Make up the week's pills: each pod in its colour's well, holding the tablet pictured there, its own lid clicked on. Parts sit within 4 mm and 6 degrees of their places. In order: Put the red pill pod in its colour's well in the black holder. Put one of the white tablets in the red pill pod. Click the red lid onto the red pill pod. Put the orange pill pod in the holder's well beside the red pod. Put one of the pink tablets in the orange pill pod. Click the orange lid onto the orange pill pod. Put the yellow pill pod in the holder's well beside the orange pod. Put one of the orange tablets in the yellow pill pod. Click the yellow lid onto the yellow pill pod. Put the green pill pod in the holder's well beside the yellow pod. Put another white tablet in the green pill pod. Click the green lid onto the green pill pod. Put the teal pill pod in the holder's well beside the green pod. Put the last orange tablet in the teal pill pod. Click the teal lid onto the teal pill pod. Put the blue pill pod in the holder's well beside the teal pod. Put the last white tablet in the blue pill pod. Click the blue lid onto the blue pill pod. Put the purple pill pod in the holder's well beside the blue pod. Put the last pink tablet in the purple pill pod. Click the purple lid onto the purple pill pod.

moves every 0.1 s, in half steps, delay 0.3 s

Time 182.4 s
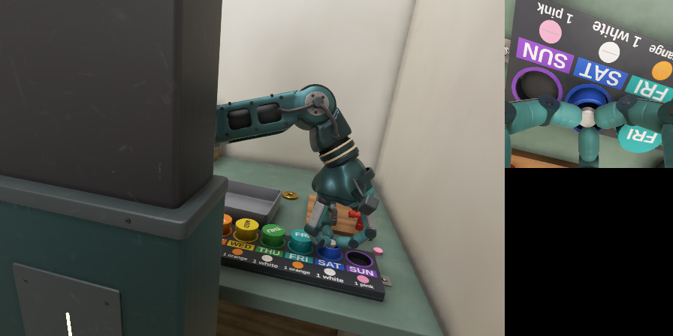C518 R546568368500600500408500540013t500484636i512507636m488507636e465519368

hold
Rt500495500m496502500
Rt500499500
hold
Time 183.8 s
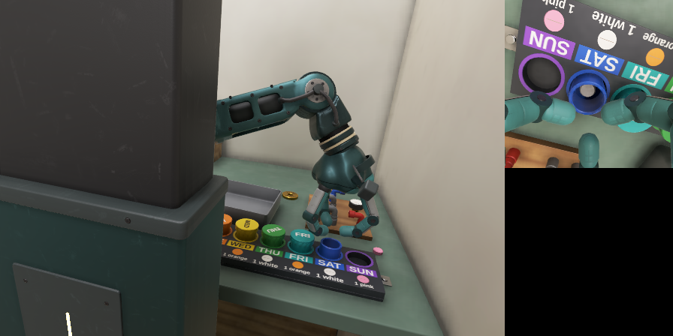C518 R546562370500600500408500540026t500478636i518510636m481511636e466519368

hold
hold
R494488509499492503500t500494500i506503500m495503500
R484474520499482506500t500489501i511506501m490506501
R464468540498464511500t500490502m491505502
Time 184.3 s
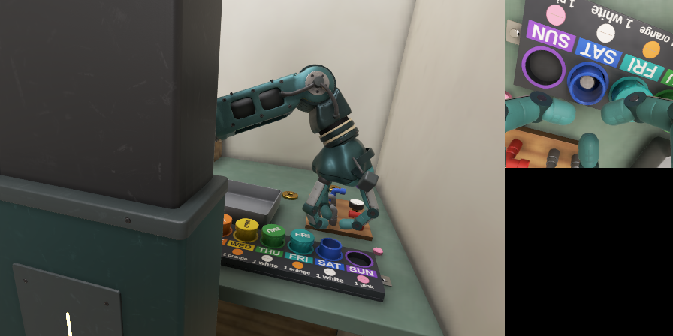C518 R545561371500600500408500540026t500478636i518510636m481511636e466519367

R445470561495446518500i506504501
R428470579494430521500
R414470591496420522500m499501500
R408472593497420521500
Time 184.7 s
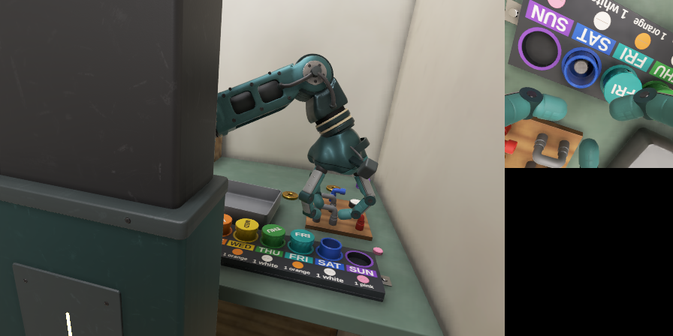C518 R541556376496600498404496526045t500469637i526515637m474515637e466519366

R405472592499424520500
R405472592499428517500
R403474593502428513500
R403474593504430509500
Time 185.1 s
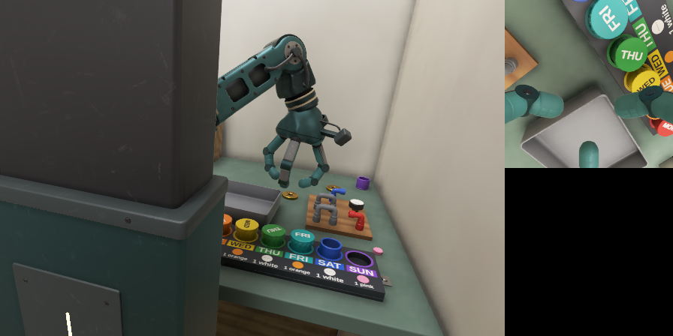C518 R524550394485598488406482472049t500467638i528516637m472516638e468519361

R403474593506434506500
R401474593509438503500
R401476593511442502500
R398478589513448501500
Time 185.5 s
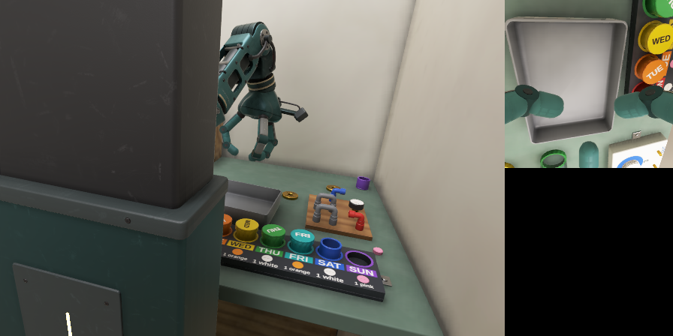C518 R503544413486597479435475428049t500467638i528516637m471516638e477520362

R395480584516454502500
R389484579516456502500
R385492572516458502500
R381504563516460502500
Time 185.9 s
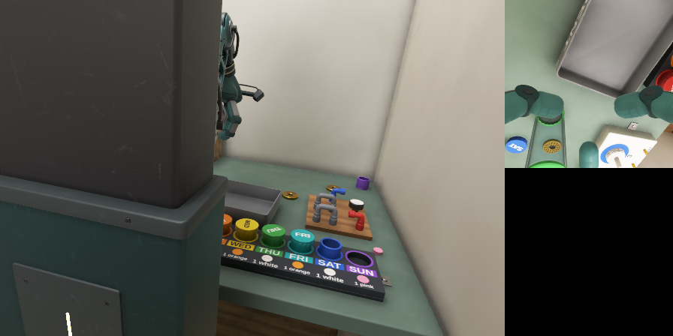C518 R482539432496598481472481406049t500467638i528516637m471516638e480520375

R380520554516464502500
R386544545514468503500
R398568534511472502500
R421594522508480502500
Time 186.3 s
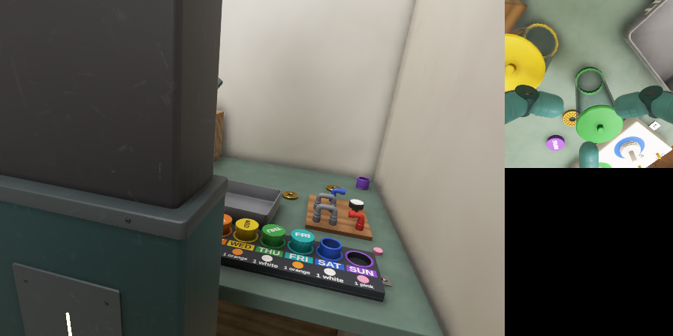C518 R458537447500600491504491400049t500467638i529516637m471516638e475519386

R447610511507486503500
R472604502
R489588495502496503500
R498566494
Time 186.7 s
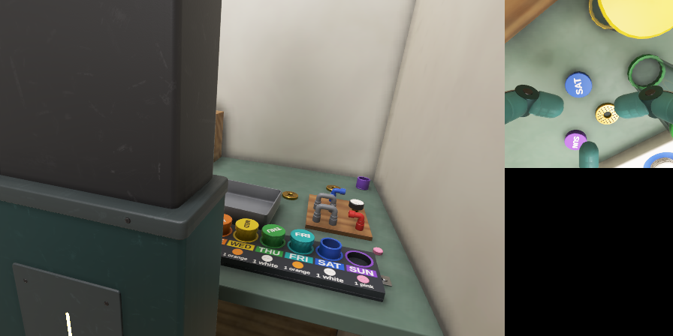C518 R436551455502600498524498403049t500467638i529516637m471516638e470518387

R501544494
R501520497501500502500
R502506499
hold
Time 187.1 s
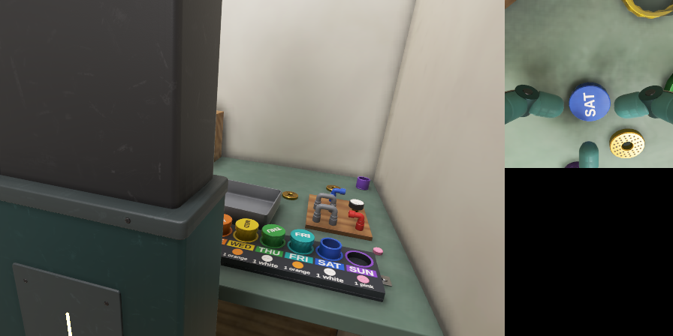C518 R432570454501600499529499404049t500467638i529516637m471516638e472519383

hold
R500508500
R500516500
R500520500
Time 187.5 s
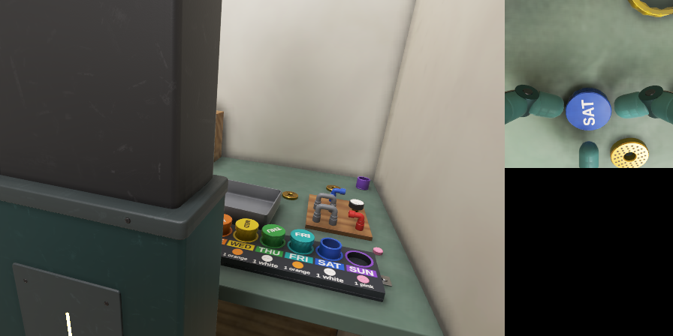C518 R432572454500600500529500404049t500467638i529516637m471516638e473519382

R500520500t500503498i498499499m502499498
R500514500t500505498i496498499m504498498
R500508500m504498499
R500504500t500502500i495497500m504498500
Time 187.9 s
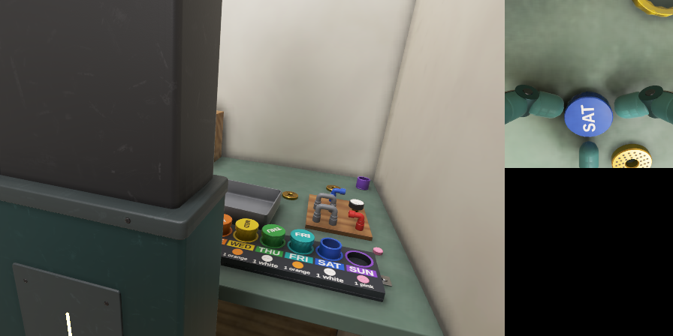C518 R432575454500600500529500404049t500467638i529516637m471516638e473519382

Ri495497500m504498500
R500500500t500509496i491495495m509495495
R500496500t500517492i482490488m518490488
R500482500t500522487i476486480m524486480
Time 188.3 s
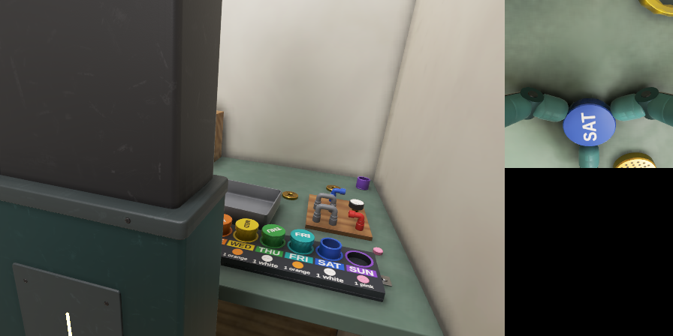C518 R432577454500600500529500404041t500471636i525514637m475514637e473519382

R500462500t500520488
R503436501i477486482m524486482
R507412500500502500500i478487485
R518392502500506500500
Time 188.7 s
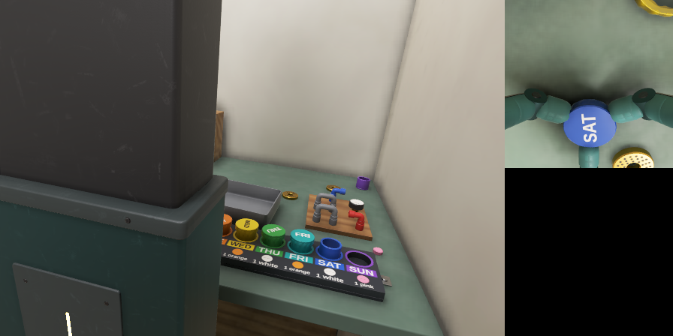C518 R432575454500600500529500404037t500474636i523513635m476514636e473519382

R533384507499510498500
R550384510499516498500
R567392511497522499500
R582408511498526501500
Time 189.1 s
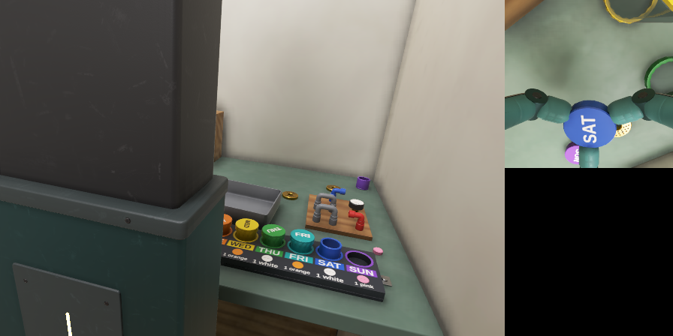C518 R435555454500600501526501403037t500475636i523513634m476514636e472519383

R593424510500530500500
R609448504499536498500
R621466501499540498500t500519487i478488486m524486481
R626484495499544498500
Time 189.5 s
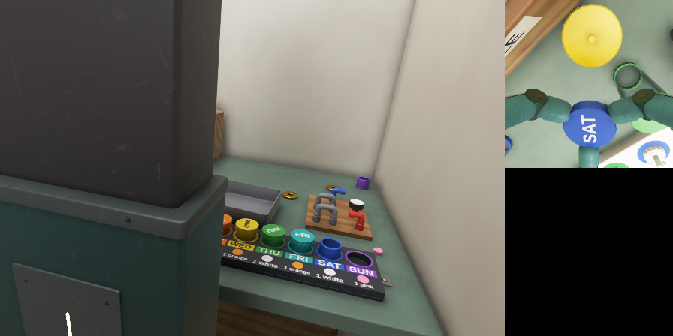C518 R450533457499600501509501400037t500475636i523513634m476514636e471517391

R629496488499546498500
R631502477499548498500
R629502467499548498500
R624500456499548498500
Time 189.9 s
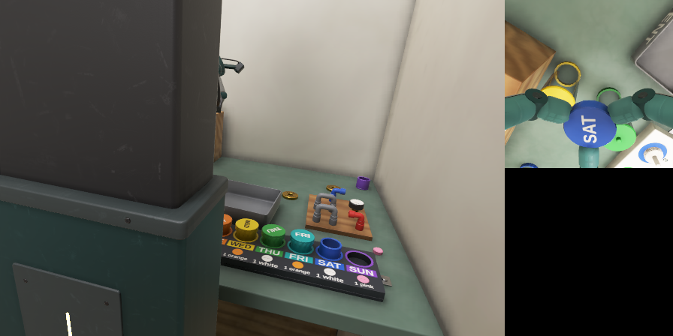C518 R476526456499600500479500402037t500475636i523513634m476514636e477517394

R619500445499548498500i478488487
R610502434499548498500
R600504426499548498500
R587508421498548497500
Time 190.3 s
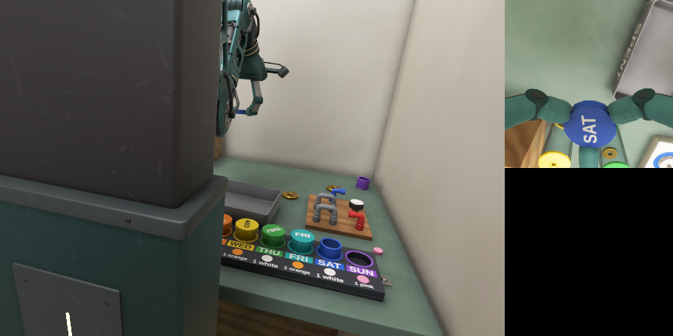C518 R503526449499600500446500416037t500475636i523513634m476514636e484518391

R576512416498546497500
R567516410499546498500t500519487i477488486m525486481
R562522401499548498500i477488486
R556528393499550498500i477489487
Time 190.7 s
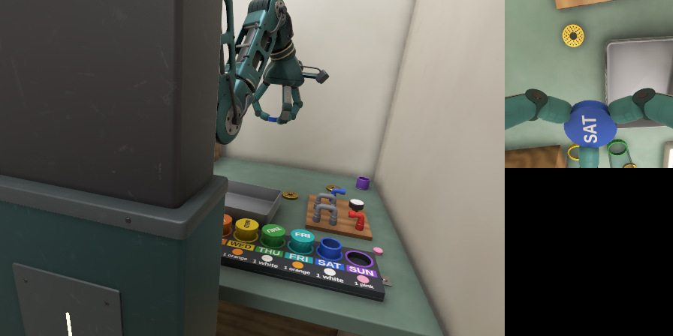C518 R523527433499600500420499439037t500475636i523513635m476514636e488519385

R549534390499550498500i477489487
R542542386499552498500i477489486
R535548383497554499500i477489486
R529556385497554499500i477489486
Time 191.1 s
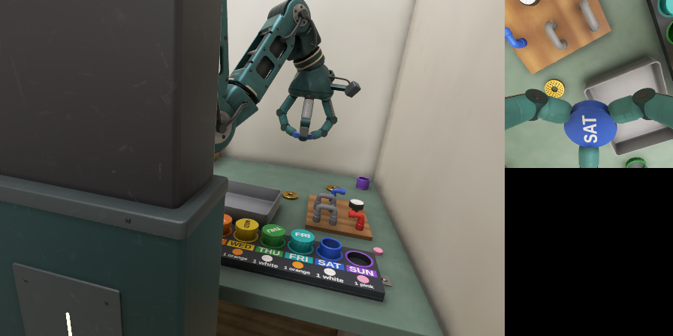C518 R536532411499600501404499471037t500475636i523513635m476514636e485520375

R524564388496552498500i477489486
R517570400498548497500i477489486
R512576410499542498500i477489486
R506578433497530499500i477489486
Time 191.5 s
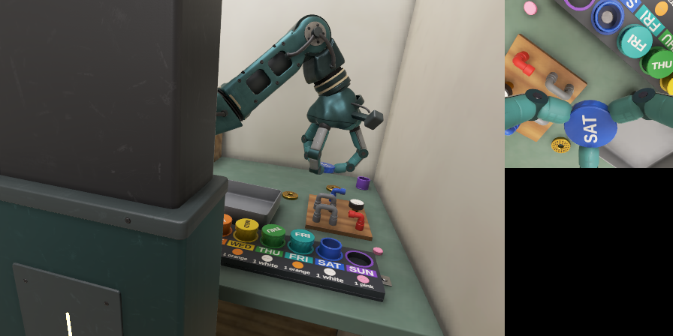C518 R544543386499600501401499510037t500475636i523514635m476514636e476520368

R503574457497520499500i477489486m525486480
R502558477499512498500i477489486
R502540489i477489486
R501522497i476489486
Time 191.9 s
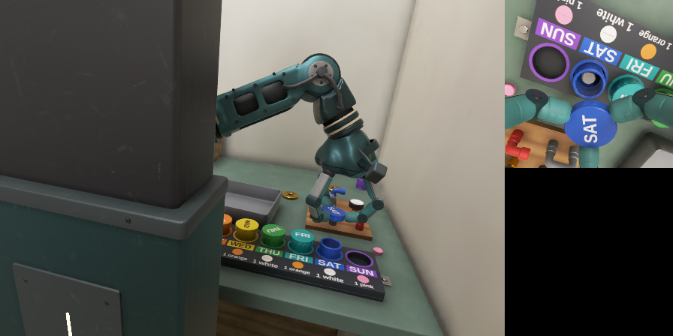C518 R546559370499600500407499536037t500475636i523514635m476514636e468519368

R500508500i476489486
Ri476489486
Ri476490486
Rt500519486i476490486m525486480
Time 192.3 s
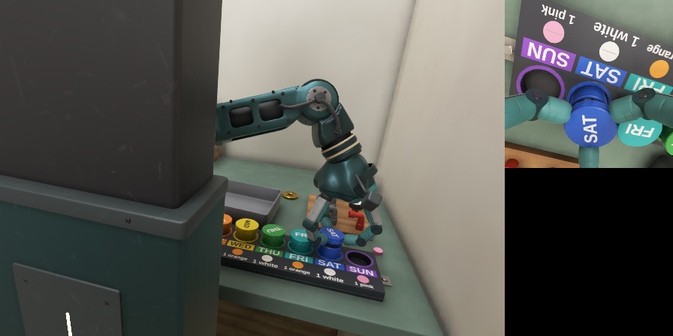C518 R546566368500600500408499540037t500475636i523514635m476514636e465519369

R502504499502500496500i476490486m525486480
R502510499506500491500i476490486m525486480
R499514498i476490486m525486480
R500514500i476490486m525486480
R500516500i476490486
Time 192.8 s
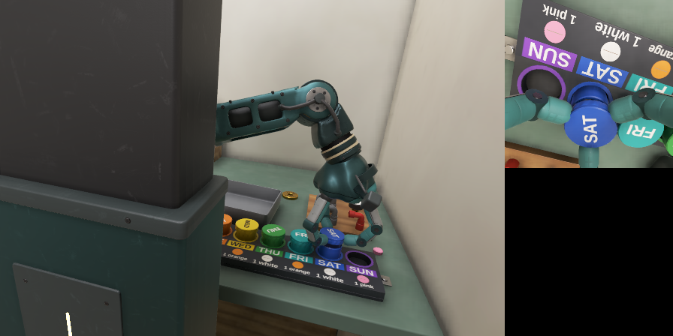C518 R546566368501600501408500539037t500475636i523514635m475514636e465519369

R502518499i476490486
R502518499t500519487i476490486m526486480
R500526500i476490487m525486481
R498530501t500518488i476490487m525486480
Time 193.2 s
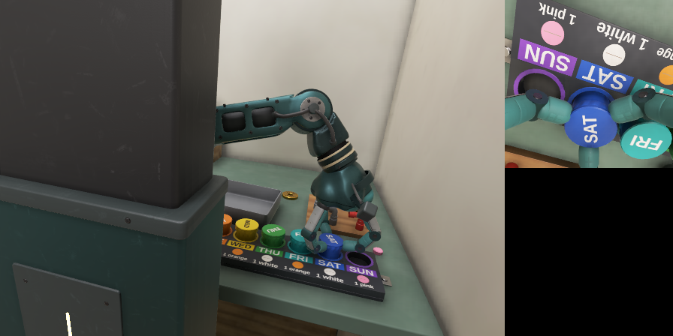C518 R546570368504600503408502539037t500475636i523514635m475514636e463518369

R497528499t500517491i477487484m523487485
R497528499
R497524499
R497510499i478487488m523487487
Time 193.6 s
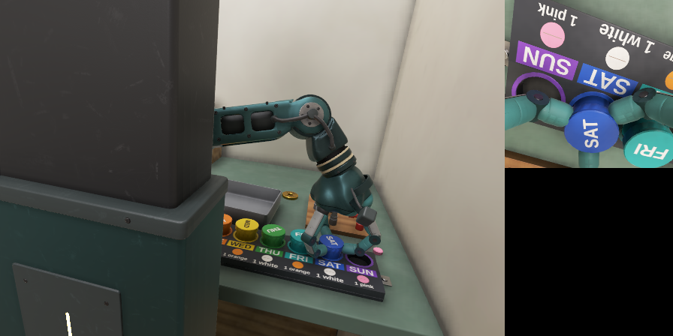C518 R547571367505600503408503539036t500476633i524514634m476514633e463518369

R497496499
R498488501
R498482501500500500500i477487485m524486484
R497484499
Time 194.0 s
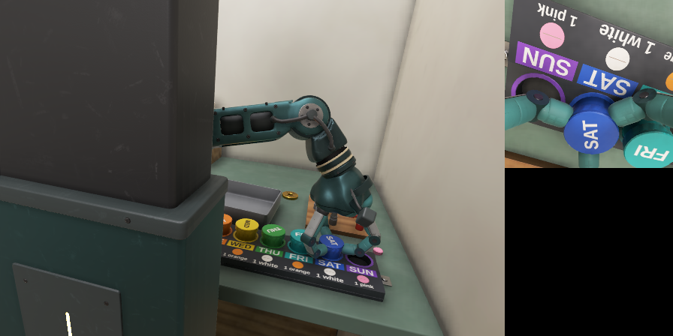C518 R547571367505600503408503539036t500476633i523513632m476514633e463518369

R497490499
hold
hold
hold
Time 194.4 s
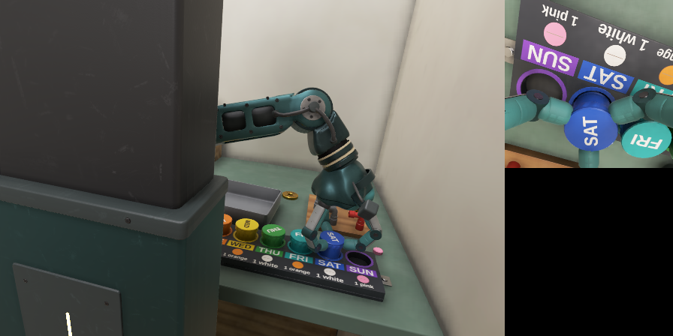C518 R547568367504600503408503539036t500476635i523514634m476514634e462519369

R502506499
R503512498t500513492i482489489m519489489
R502512499t500505498i493496497m507496497
R500510500t500499500i499500500m501500500
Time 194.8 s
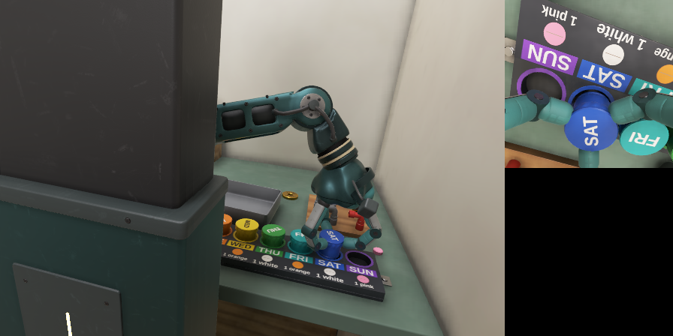C518 R547568367504600503408502540036t500476635i524514634m476514634e462518369

Rt500499500i500500499m500500499
Rt500498499i501500499m500500499
Rt500498500i501501500m499500500
R500498500t500498500i501501501m499500501
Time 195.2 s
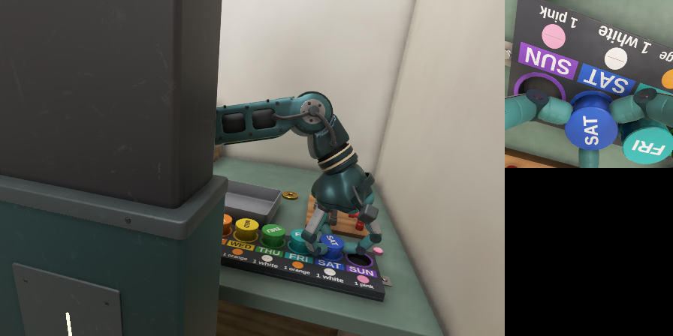C518 R547570367504600503408503539038t500475636i524514635m475515635e463519369

R500484500t500493505i507504510m493504510
R501464502t500488512i511506517m489506517
R503436508500496500500t500483516i515509516m485509515
R505412518500492500500t500482511i516509508m485509507
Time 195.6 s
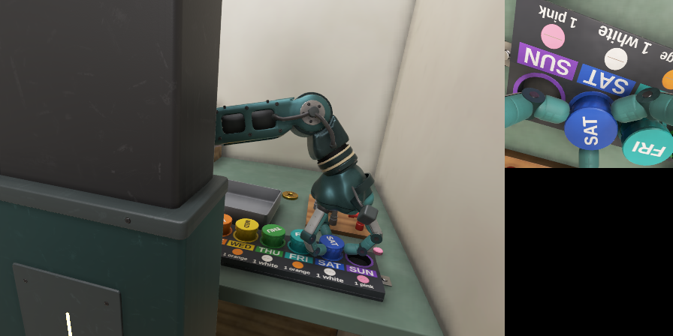C518 R547570367504600503408502540042t500472635i526515635m473515636e463518369

R508394538500486500500t500481505i515509502m485509501
R511388555498480501500t500484501i513508500m487508500
R515396577498472501500t500488500m492505500
R519410593499466503500
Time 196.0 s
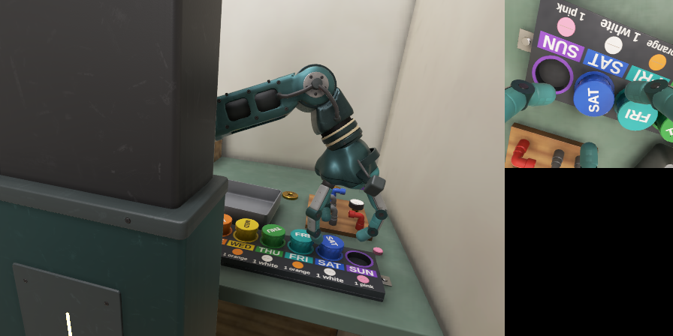C518 R547557369504600503407503537079t500455651i542524652m458524652e465519369

R522428608498464504500t500497500
R524448619497464502500
R525470628499464503500
R525486632499466503500
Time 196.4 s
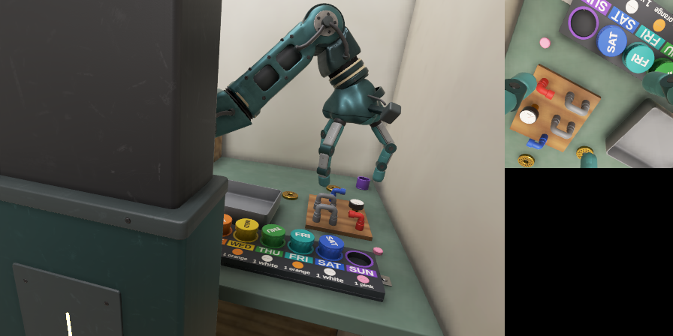C518 R550535384504600502402503518109t500438652i554531652m446531652e482520371

R525496632499470503500
R524500630501472502500
R523500624501478502500
R521500611501482502500
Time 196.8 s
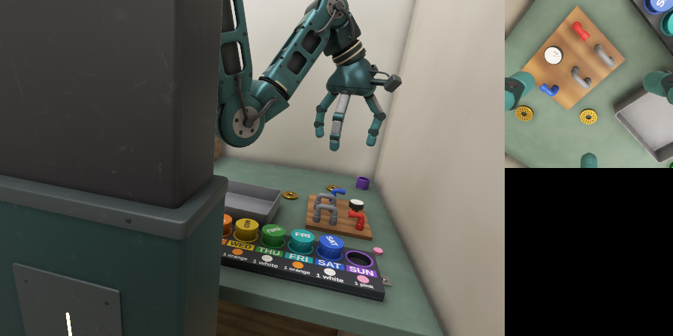C518 R555527411502600500400502492110t500437652i555532652m445531652e499517383

R517500583500488500500
R511502553502492499500
R505502526
R503500508
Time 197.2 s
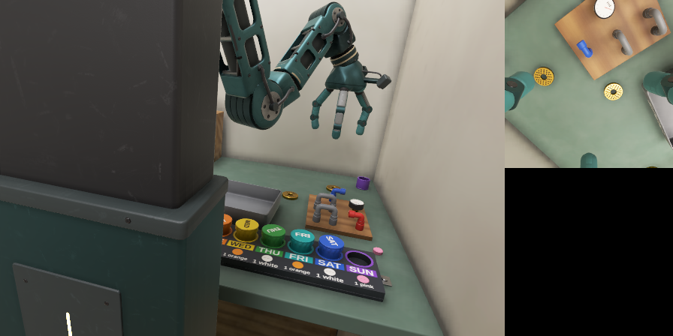C518 R559527437500600499403500475110t500437652i555532652m445531652e507511397

hold
hold
hold
R500510500e500510500
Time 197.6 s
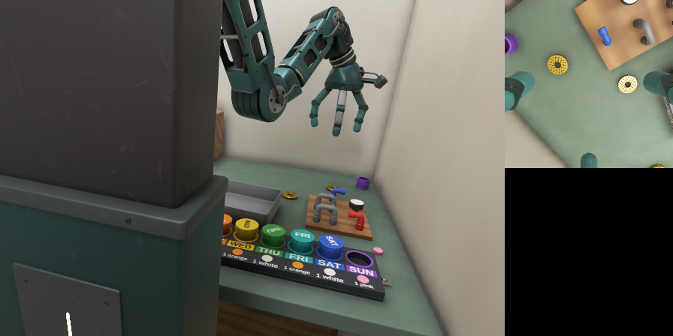C518 R561527445500600500404500471110t500437652i555532652m445531652e509509401

R499524498e500524500
R499540498e499538498
R500550500e498544497
R500552500e498544497
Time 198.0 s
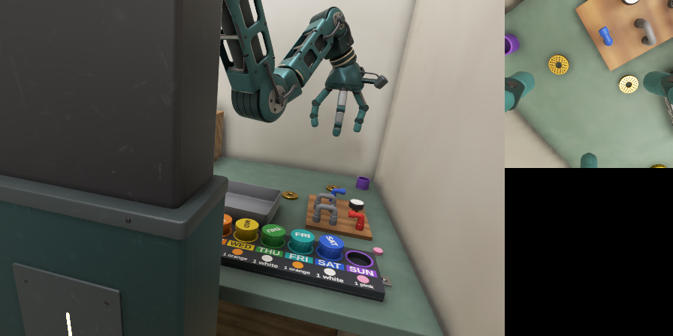C518 R561528445500600500404500471110t500437652i555532652m445531652e508510401

R500546500e499542498
R500540500e500540500
R500538500e501540502
R500538500e501540502
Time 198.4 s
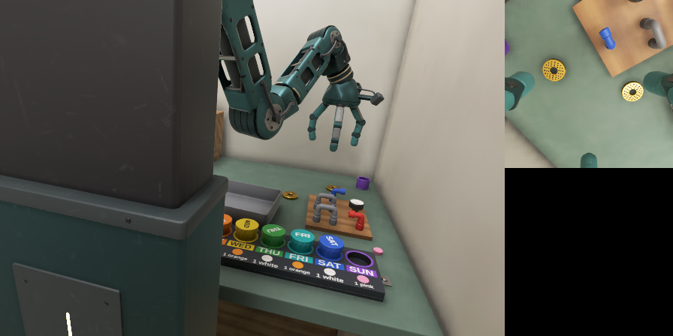C518 R561538445500600500404500471110t500437652i555532652m445531652e508519400

R500532500e505538504
R500520500e506530506
hold
hold
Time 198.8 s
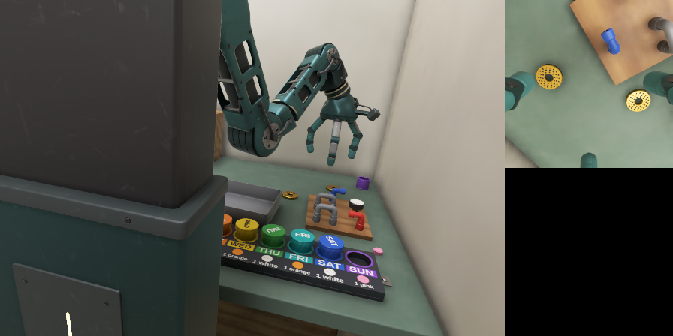C518 R561547445500600500404500471110t500437652i555532652m445531652e508528400

hold
hold
R500502500
R506502506
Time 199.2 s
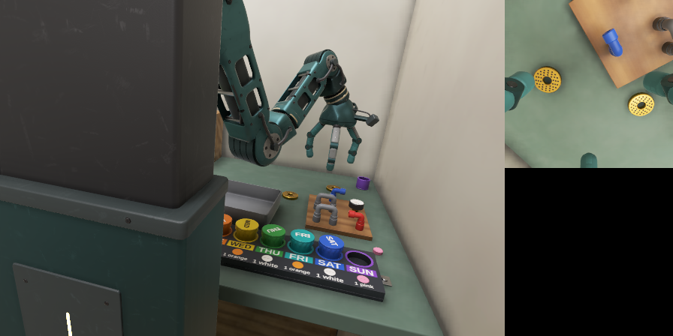C518 R561549445500600500404500471110t500437652i555532652m445531652e509532401

R516500513
R533500528
R553500547
R563510559
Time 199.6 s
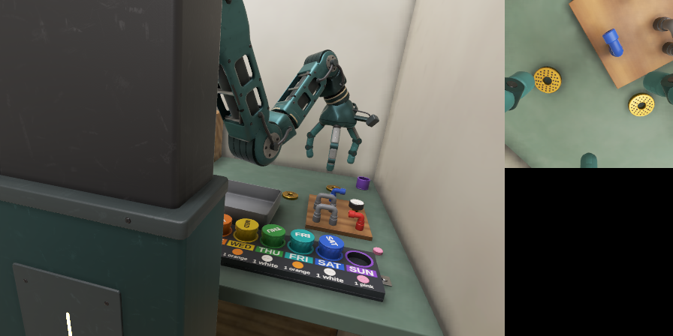C518 R561549445500600500404500471110t500437652i555532652m445531652e509532401

R567524561500500500500
R559540552
R542554537
R522554522
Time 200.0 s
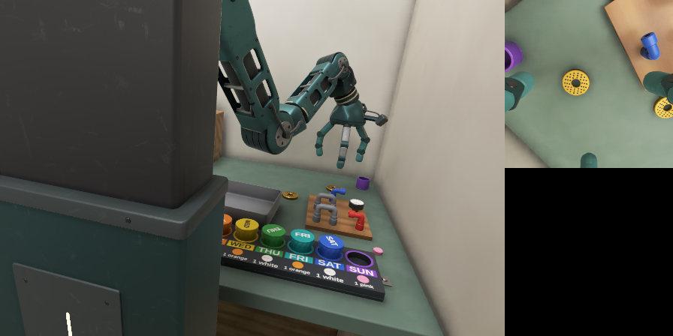C518 R571550454500600500404500471110t500437652i555532652m445531652e515526408

R507542507502502499500
R501524502
R500510500
hold
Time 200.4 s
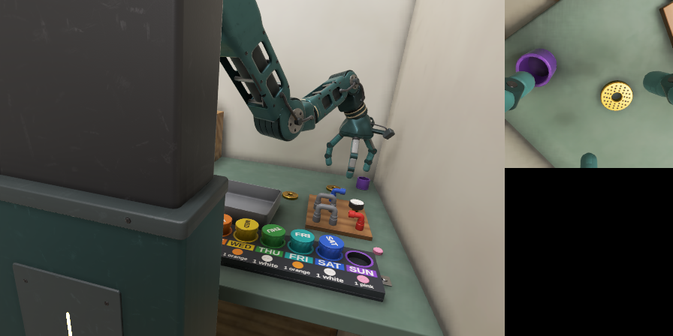C518 R581560463499600499404499471110t500437652i555532652m445531652e520520412

hold
R500508500
R501516502
R501524502
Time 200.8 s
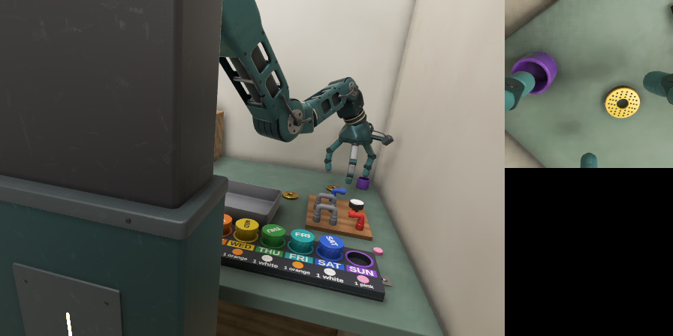C518 R581564463500600500404499472110t500437652i555532652m445531652e520521412

R498526501
R498524501
R500520500
R500514500
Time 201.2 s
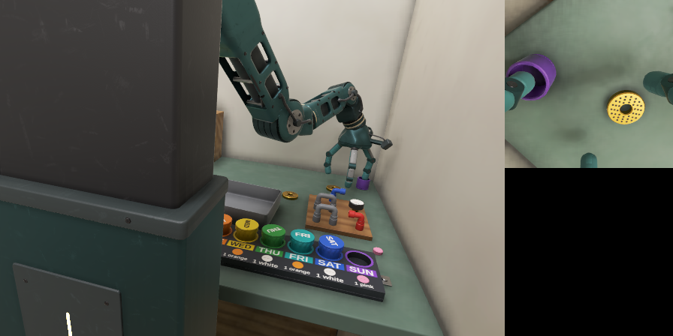C518 R581567463500600500404500472110t500437652i555532652m445531652e520521411

R499508498
R493504500
R484500498
R477500498
